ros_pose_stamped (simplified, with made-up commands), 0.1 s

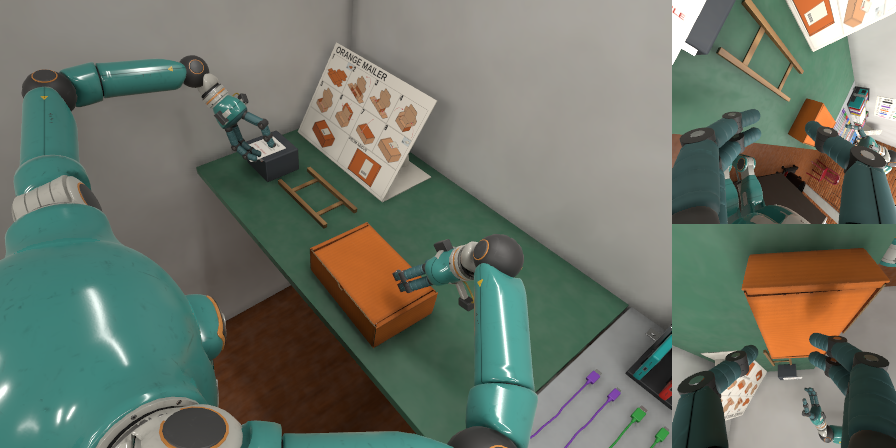R 570 -78 141, 3 63 -78, -100 5 0, 56, tips 0 -38 145, 12 36 146, -12 35 146. L 506 418 174, 36 -60 -71, 40 -59 70, 49, tips 0 32 145, 12 -34 146, -12 -33 146. Base. Camera 84 -444 840, 43 57 -70, 81 -59 2
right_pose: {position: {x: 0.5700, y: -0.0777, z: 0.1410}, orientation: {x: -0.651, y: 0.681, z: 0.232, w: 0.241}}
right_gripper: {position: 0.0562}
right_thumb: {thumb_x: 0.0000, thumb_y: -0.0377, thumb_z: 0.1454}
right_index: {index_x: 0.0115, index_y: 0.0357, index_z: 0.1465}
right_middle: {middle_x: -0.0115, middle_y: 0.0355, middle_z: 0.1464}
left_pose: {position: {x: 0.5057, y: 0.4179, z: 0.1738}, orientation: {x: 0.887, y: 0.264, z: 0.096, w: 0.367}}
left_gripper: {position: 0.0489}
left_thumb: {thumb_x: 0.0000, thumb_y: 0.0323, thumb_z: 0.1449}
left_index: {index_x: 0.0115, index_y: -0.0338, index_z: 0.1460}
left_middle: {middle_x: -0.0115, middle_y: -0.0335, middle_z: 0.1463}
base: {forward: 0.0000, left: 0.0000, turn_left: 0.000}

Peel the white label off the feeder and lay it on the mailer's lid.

right_pose: {position: {x: 0.5715, y: -0.0781, z: 0.1411}, orientation: {x: -0.650, y: 0.680, z: 0.237, w: 0.245}}
right_gripper: {position: 0.0491}
right_thumb: {thumb_x: 0.0000, thumb_y: -0.0317, thumb_z: 0.1444}
right_index: {index_x: 0.0115, index_y: 0.0307, index_z: 0.1455}
right_middle: {middle_x: -0.0115, middle_y: 0.0305, middle_z: 0.1454}
left_pose: {position: {x: 0.5017, y: 0.4460, z: 0.1625}, orientation: {x: 0.856, y: 0.376, z: 0.148, w: 0.322}}
left_gripper: {position: 0.0386}
left_thumb: {thumb_x: 0.0000, thumb_y: 0.0243, thumb_z: 0.1429}
left_index: {index_x: 0.0115, index_y: -0.0268, index_z: 0.1450}
left_middle: {middle_x: -0.0115, middle_y: -0.0265, middle_z: 0.1453}
